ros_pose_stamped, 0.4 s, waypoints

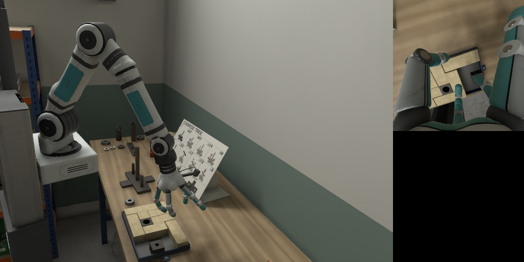R 361 -356 136, 16 -18 -97, -98 -13 -14, 70, tips 0 -43 146, 111 -36 131, 25 35 146, -25 35 146, -113 -37 129. Base. Camera -177 -1129 797, 58 73 -35, 80 -60 7
pose: {position: {x: 0.3615, y: -0.3560, z: 0.1356}, orientation: {x: 0.741, y: -0.661, z: 0.120, w: 0.015}}
gripper: {position: 0.0704}
thumb: {thumb_x: 0.0000, thumb_y: -0.0432, thumb_z: 0.1461}
index: {index_x: 0.1114, index_y: -0.0362, index_z: 0.1306}
middle: {middle_x: 0.0251, middle_y: 0.0352, middle_z: 0.1462}
ring: {ring_x: -0.0251, ring_y: 0.0350, ring_z: 0.1461}
little: {little_x: -0.1126, little_y: -0.0368, little_z: 0.1293}
base: {forward: 0.0000, left: 0.0000, turn_left: 0.000}

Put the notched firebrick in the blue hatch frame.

pose: {position: {x: 0.3803, y: -0.3048, z: 0.1993}, orientation: {x: 0.869, y: -0.466, z: 0.157, w: 0.043}}
thumb: {thumb_x: 0.0000, thumb_y: -0.0428, thumb_z: 0.1461}
index: {index_x: 0.1134, index_y: -0.0369, index_z: 0.1285}
middle: {middle_x: 0.0249, middle_y: 0.0347, middle_z: 0.1461}
ring: {ring_x: -0.0250, ring_y: 0.0345, ring_z: 0.1461}
little: {little_x: -0.1119, little_y: -0.0364, little_z: 0.1295}
